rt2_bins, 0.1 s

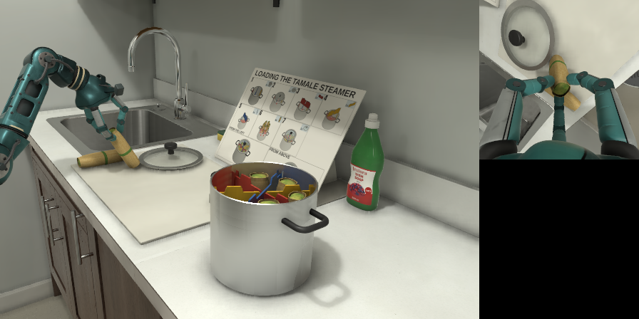R 477 -226 121, 22 -30 -93, -54 76 -37, 25, tips 0 -17 150, 20 11 151, -20 11 151. Camera -593 -561 449, 94 0 -35, 1 -100 2

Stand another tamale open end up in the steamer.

0 120 115 136 140 134 120 237 128 128 128 127 128 128 128 128 128
